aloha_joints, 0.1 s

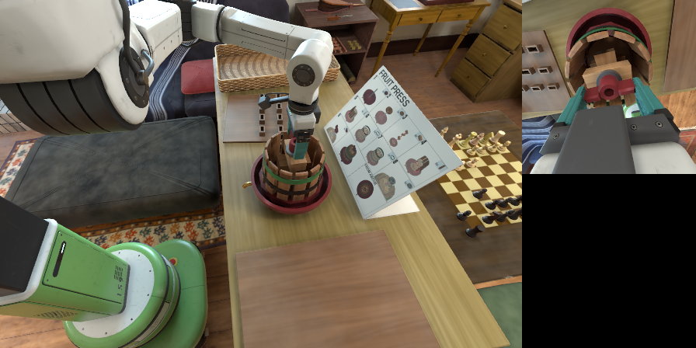R joints -84 79 101 117 -76 -86 -29, 656 153 219, -1 1 -100, -8 -100 -1, 84. Torso joints 552. Base. Camera 482 -269 705, 10 57 -82, 98 -19 -1
[-1.474, 1.387, 1.756, 2.041, -1.319, -1.502, -0.515, 0.89, 0.552, 0.000, 0.000, 0.000]

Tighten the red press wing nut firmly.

[-1.470, 1.389, 1.759, 2.039, -1.320, -1.498, -0.473, 0.78, 0.552, 0.000, 0.000, 0.001]
